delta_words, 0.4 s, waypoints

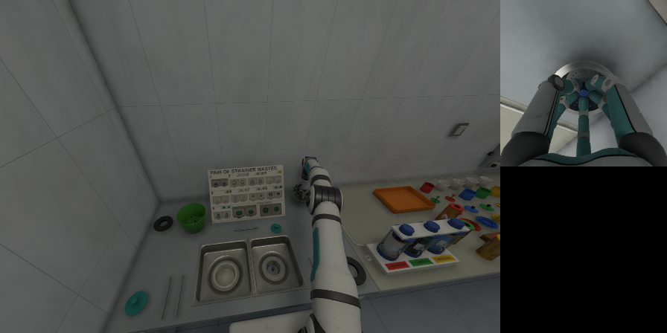R 331 765 771, 0 100 0, 22 0 98, 19, tips 0 -18 147, 17 -5 146, 10 15 147, -10 14 146, -17 -5 147. Base. Camera 1649, 0 57 82, 100 0 0

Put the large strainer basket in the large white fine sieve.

R right 0 close 10t500505500i496501500m497496500r502496500l505501500 B500500500
